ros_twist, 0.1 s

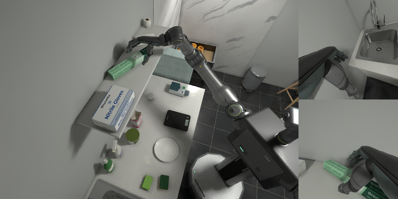R 564 -697 744, 63 4 -77, 55 -73 41, 89, tips 18 2 148, 25 110 150, 5 108 149, -15 109 145, -33 111 128. L 729 265 318, 0 0 -100, -100 0 0, 114, tips 18 13 147, 25 -124 148, 5 -124 149, -15 -125 145, -33 -123 122. Camera 796 25 1421, -22 -52 -83, -91 41 -1

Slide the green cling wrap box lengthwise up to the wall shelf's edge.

right_twist: {linear: {x: -0.036, y: -0.030, z: -0.014}, angular: {x: 0.11, y: 0.00, z: -0.08}}
right_gripper: {position: 0.083}
right_thumb: {thumb_x: 0.000, thumb_y: 0.015, thumb_z: 0.000}
right_index: {index_x: 0.000, index_y: 0.000, index_z: 0.000}
right_middle: {middle_x: 0.000, middle_y: 0.000, middle_z: 0.000}
right_ring: {ring_x: 0.000, ring_y: 0.000, ring_z: 0.000}
right_little: {little_x: -0.003, little_y: 0.017, little_z: -0.002}
left_twist: {linear: {x: -0.003, y: 0.004, z: 0.000}, angular: {x: 0.00, y: 0.00, z: 0.00}}
left_gripper: {position: 0.114}
left_thumb: {thumb_x: 0.000, thumb_y: 0.000, thumb_z: 0.000}
left_index: {index_x: 0.000, index_y: 0.000, index_z: 0.000}
left_middle: {middle_x: 0.000, middle_y: 0.000, middle_z: 0.000}
left_ring: {ring_x: 0.000, ring_y: 0.000, ring_z: 0.000}
left_little: {little_x: 0.000, little_y: 0.000, little_z: 0.000}
